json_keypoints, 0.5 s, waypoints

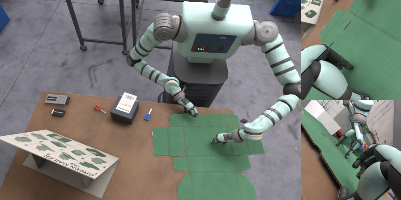R 333 -53 18, 43 34 -84, 66 51 55, 26, tips 13 13 91, 13 66 91, 5 36 62. L 479 76 15, 0 0 -100, -4 100 0, 35, tips 12 -6 105, 12 -70 108, 5 -38 53. Base. Camera 849 -314 1023, -52 2 -86, -3 100 4
{"right": {"points": [281.1, -93.6, 118.6, 317.8, -64.9, 5.7, 348.0, -41.6, 30.6], "thumb": [13.1, 12.9, 90.5], "index": [13.3, 65.7, 91.2], "middle": [5.3, 36.5, 62.0]}, "left": {"points": [478.4, 75.5, 135.1, 477.8, 103.1, 15.1, 480.0, 48.0, 15.1], "thumb": [11.5, -6.2, 105.5], "index": [11.8, -70.2, 107.8], "middle": [5.2, -37.6, 52.9]}, "base": [0.0, 0.0, 0.000]}

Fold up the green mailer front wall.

{"right": {"points": [285.4, -95.8, 126.4, 325.3, -63.9, 15.8, 352.1, -42.1, 39.8], "thumb": [11.2, 16.5, 89.2], "index": [13.2, 66.4, 91.5], "middle": [5.2, 36.5, 61.9]}, "left": {"points": [478.9, 77.2, 123.1, 477.4, 103.9, 3.1, 479.5, 50.3, 3.2], "thumb": [12.9, -7.1, 105.7], "index": [12.6, -72.9, 106.9], "middle": [5.2, -37.7, 52.9]}, "base": [0.1, 0.0, 0.000]}
